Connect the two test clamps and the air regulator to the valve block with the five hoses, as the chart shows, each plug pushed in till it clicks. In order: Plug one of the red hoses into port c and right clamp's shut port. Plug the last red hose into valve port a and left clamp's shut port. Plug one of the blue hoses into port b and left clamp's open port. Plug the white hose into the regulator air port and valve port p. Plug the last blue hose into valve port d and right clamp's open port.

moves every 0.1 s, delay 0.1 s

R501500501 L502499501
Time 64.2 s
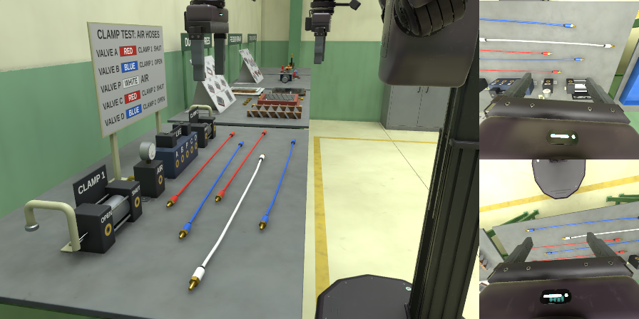C519 R559519527500600500475500403110e601420588 L487520439500600500474500403110e558436413

R501497501 L502496501
R502490501e499491499 L501490501e498491502
R502482500e498482499 L501481501e497483502
R502476500e499478499 L502475501e498478502
R502474501e501479500 L502474500e499478503
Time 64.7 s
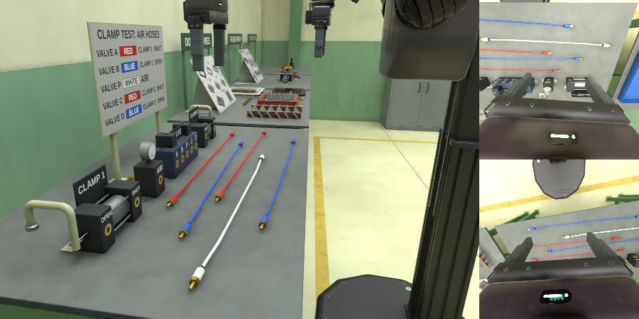C519 R559512527500600500475500403110e602414588 L487513439500600500474500403110e558429413

R501477501e500480500 L502477500e498479503
R501480501e498481499 L501479501e498481503
R501483501e497481499 L501482501e497482502
R502488501e495483498 L501488501e496484500
hold
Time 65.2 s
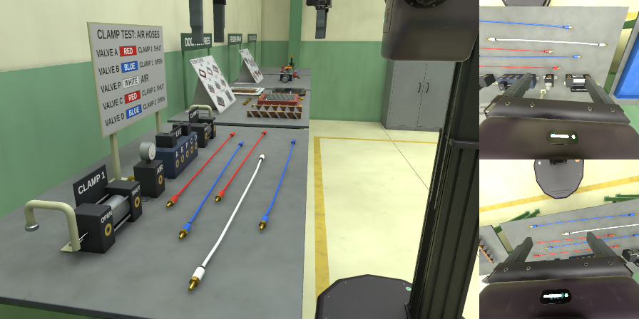C519 R559501527500600500475500403110e602403588 L486502439500600500474500403110e558418414

hold
hold
L502497501
hold
B502502501
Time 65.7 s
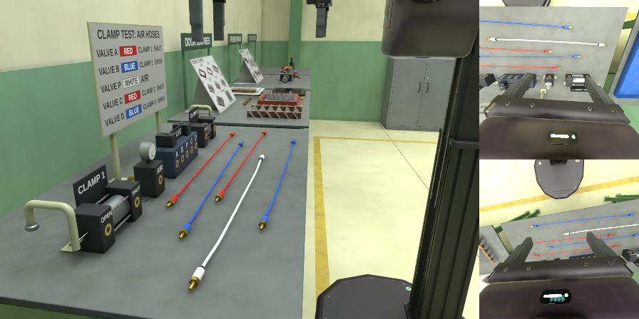C519 R559501527500600500475500403110e602403588 L487502439500600500474500403110e558418413

R501499500 B510509505
B521520512
B530530517
B534535520
B533534519
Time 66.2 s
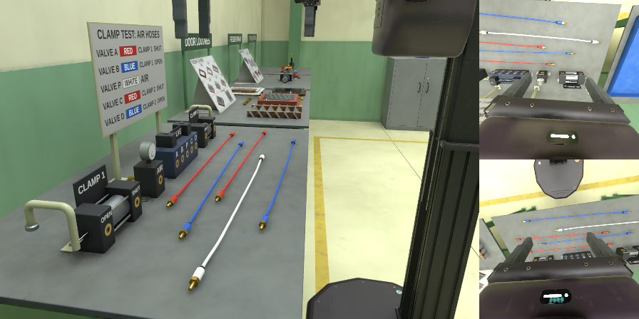C519 R543501516500600500479500402110e582403577 L475502424500600500479500402110e547418402

B527527516
B516516510
hold
L510493508
hold
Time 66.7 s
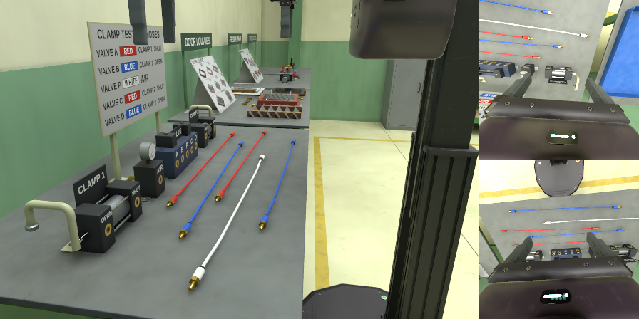C519 R534501507500600500482500402110e572403572 L469502413500600500482500402110e542417393

hold
hold
hold
hold
hold
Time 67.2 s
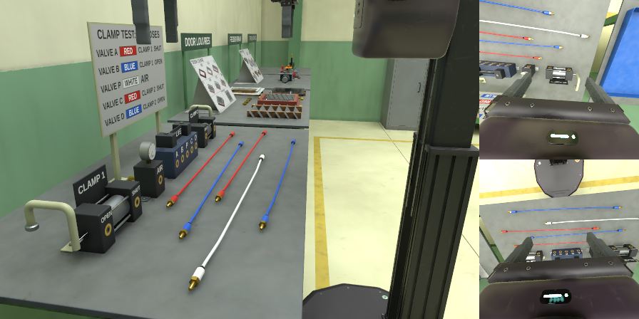C519 R532501506501600500482501402110e571403570 L467503412501600500482500402110e541418393

hold
hold
R499503503499505500500 L502502502501500501500
R495507505498512500496 L502505503502501502496
R493512509497521501500 L504506506503502505500
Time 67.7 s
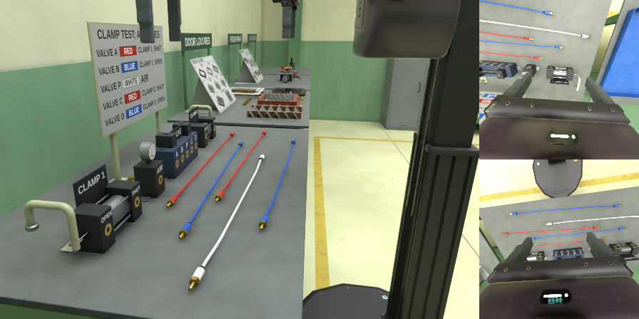C519 R532503508500600499474499403110e570404572 L469503413499600502481501402110e542419391

R492517514496530501493 L508507510504503507493
R492518517495534502500 L510508512505503508500
R491518518495536503491 L510509512505504509490
R489519519495536503500e495513516 L509510511505504509500
R488519518496536503496 L508510511504504509496
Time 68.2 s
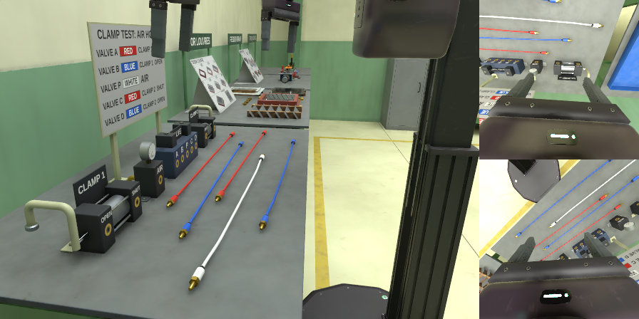C519 R526513516493599491421490439100e566412583 L473508419483598511474506404100e551427378

R487519518496536503500 L508511510503505509500
R487519520496536504496 L508512510503505509496
R487518521497537504500 L507511511502506509500
R487518521497537504496e493511505 L507511510501506509496
R487517521497536504500 L507512509501507509500
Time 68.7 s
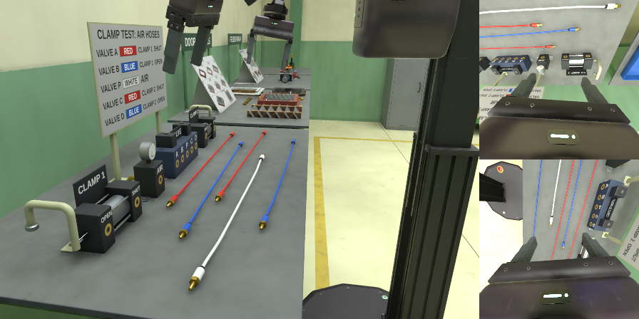C519 R518524527481598494402482506088e562419589 L476515425468593517463505407088e558438369

R487517521497536504495e488520510 L507513509501508510495
R486517522497536504500e486523511 L506514509500509510500
R486517524497536504494e489517506 L504515509498509509495
R486517524497536504500e489521507 L504515509498510509500
R486517524497536504495e488525508 L504517509497512509494
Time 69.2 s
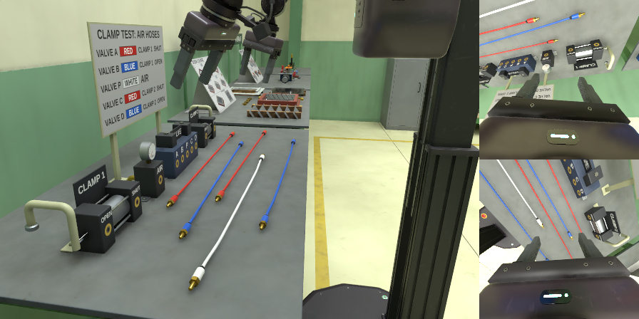C519 R509534539474596504431478569077e556430594 L478524429456587523447496415078e562456362

R486516525497536505500e489528509 L503517510496513509500
R487517526497536505493e490526507 L503519509495514508494
R488518527497536505500e492519503 L501520510495515508500
R487517527497536506494e492515500 L500522510494516507493
R487517528497536506500e492514499 L498523509493516505500
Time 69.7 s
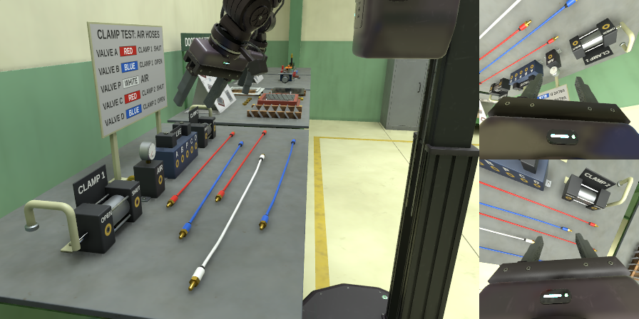C519 R501544553472595517494480598059e552442597 L477535435450582528428479434059e562462362

R488518528497536506493 L496525509492516504494e494569505
R490519529498536506500 L495527511491517502500
R491520531498536507494 L495528513489517500493
R493521531498536506500 L494530515487517498500
R494522532499536506493 L492530516486516496494
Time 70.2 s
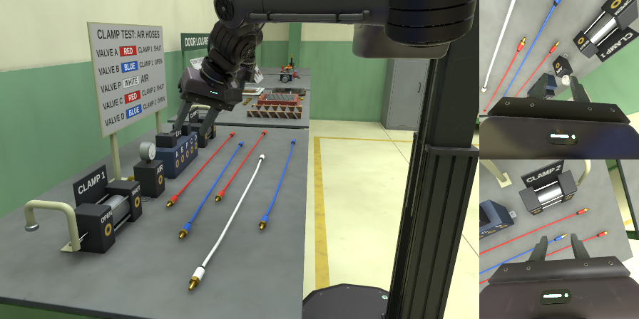C519 R494555569479593530561488579046e548451597 L474551441458587527412468466046e555494369

R495524531499537505500 L491531516484515494500
R497525531498536505495e492519496 L491532516482515492495e454519541
R499525529498534504500e493518496 L491531516480514491500e449504543
R501524528498533504496 L491528515479513491496e448493546
R501522525498529503500 L493524514479512492500e450481546
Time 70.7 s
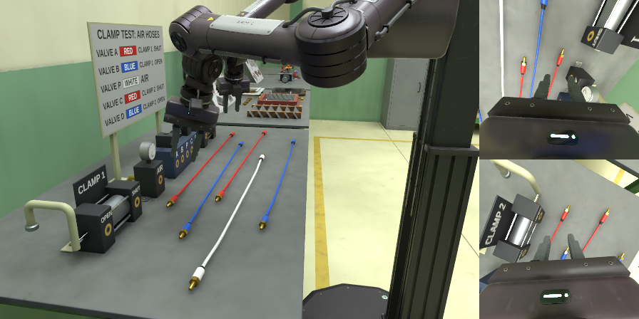C519 R492569586495593537597496522030e545462596 L468569450479598505402479503031e530502391

R502520521498525503500 L494520511480511493500e455473546
R502517517499521503500 L494515507483508495500e464475544
R502513513499516502500 L495511505486506496497e475483540
R502507508499510501500 L497508503490505497500e484489532
R502504503499506501497 L499504502494503499500e491493521
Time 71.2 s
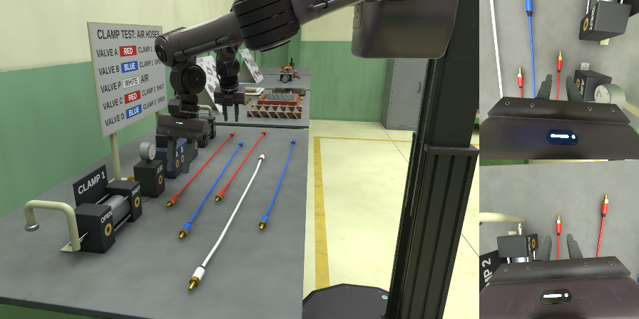C519 R492578595505594534599500486030e544469595 L464578455488597478403493522028e513491412

R501501501 L501501501498501500500
R502499500500501500500 L502500500
hold
L501500499500500500500
hold
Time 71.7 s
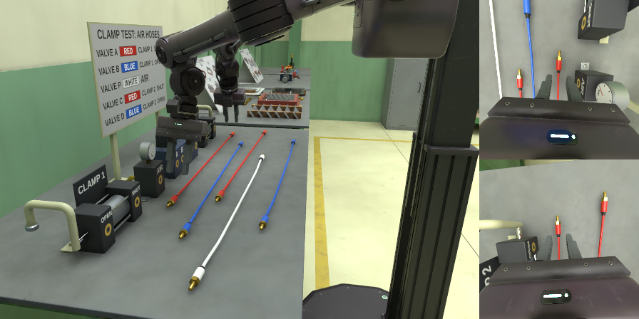C519 R492578596505594533599500483027e544469595 L464578455488596476403494523028e512490414

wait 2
R501499499
hold
R501499498 L502498499
hold
L501499499
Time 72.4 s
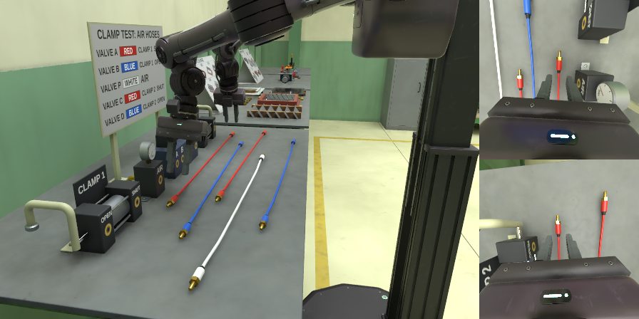C519 R492579595506594533599500483027e544470595 L464578455488596476403494523028e512490413

hold
hold
R502502502 L501503496
R502506504500501501500 L500507493500499500500e498497502
R502511507501502502500 L498512491500498500500e497495504
R501515508501502502500e500514498 L496515490500498500500e498497504
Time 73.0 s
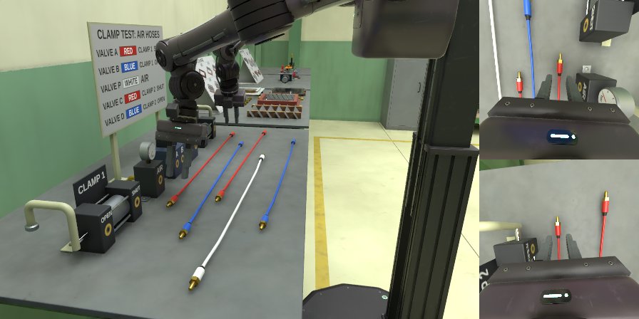C519 R493582597505594534598502482027e544471595 L463582452488596476403494522028e512489413

R501518507500502501500e501519498 L498519490500498500500e498500506
R502518507500502501500 L498519492e499503507
R501517505 L499517494500499500500
R501514502500501501500 L500515496
R502510500 L501511498
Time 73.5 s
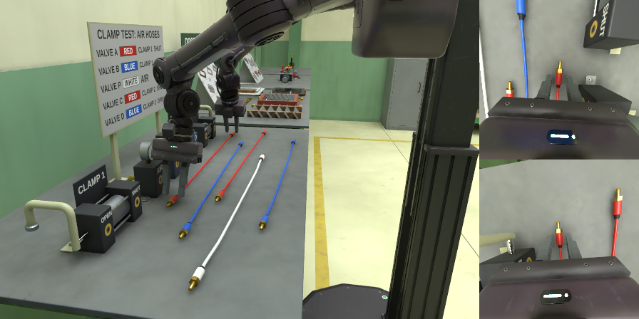C519 R493592600504594534598503479027e544479594 L462592448490596475402494519028e512491415

R501506499 L501506499
hold
hold
R501499500500500501473 L501499500501499501472
hold
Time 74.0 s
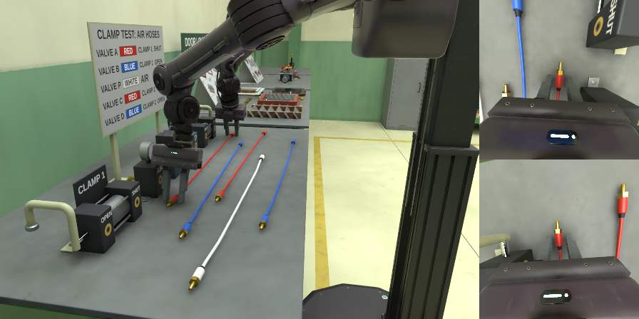C519 R492594600504594534598504479027e544480594 L461594448489596476402494519028e512492415

L502499499500500500500
hold
hold
hold
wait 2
R501490499500498500500 L501491500500502500500
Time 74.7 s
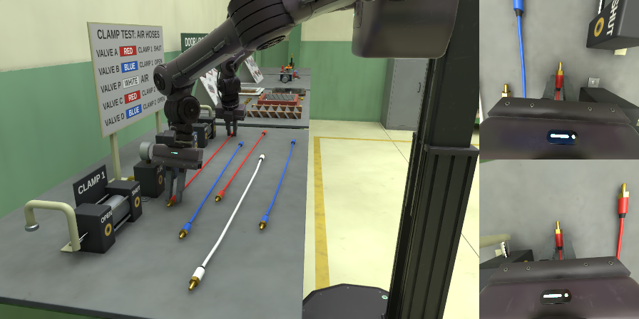C519 R492594600504594534598504479014e545480594 L462594448489596476402494519014e512492415

R501478499500495500500 L502479501500504501500
R502463496500489502500 L505463505501510501500
R503452493499482503500 L508452510502518501500e498472482
R504452489498477503500 L511452516503523502500e499467481
R504458487497474503500 L514459521504525502500e499466487
